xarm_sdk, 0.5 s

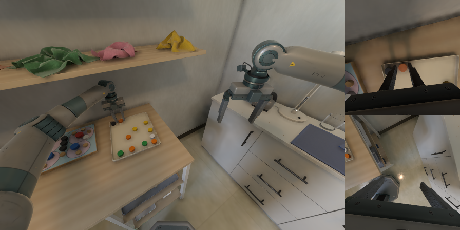R 515 -271 240, 0 0 -100, 0 -100 0, 128. L 742 384 21, 0 0 -100, 46 -89 0, 39. Base. Camera 141 1 585, 76 1 -65, 1 -100 0
right.set_servo_cartesian([515.4, -271.2, 240.2, -180.0, 0.1, 0.0])
right.set_gripper_position(850)
left.set_servo_cartesian([741.7, 384.4, 21.5, 179.9, 0.2, 27.2])
left.set_gripper_position(262)
base.move(0.0, 0.0, 0.0)

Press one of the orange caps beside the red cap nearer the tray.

right.set_servo_cartesian([515.5, -271.2, 240.1, -180.1, 0.2, 0.0])
left.set_servo_cartesian([741.9, 383.5, 20.7, 179.9, 0.1, 27.2])
left.set_gripper_position(3)
base.move(0.0, -0.1, 0.0)
